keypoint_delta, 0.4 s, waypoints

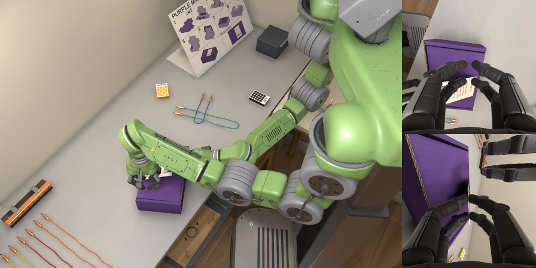R -100 1138 682, -90 42 10, -42 -91 5, 0, tips 18 -7 145, 18 5 146, -18 6 146, -18 -6 146. L -182 1122 613, 1 100 -1, -100 1 1, 8, tips 19 12 146, 18 -12 146, -18 -12 147, -18 12 147. Base. Camera 2043, 0 81 58, 100 0 0

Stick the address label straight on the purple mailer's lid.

R508520499503505500499497500t500506497i500490496m500487494r500511495 L510519563495500503504500498t500500500i500500500m500499499r500501499 B500500500
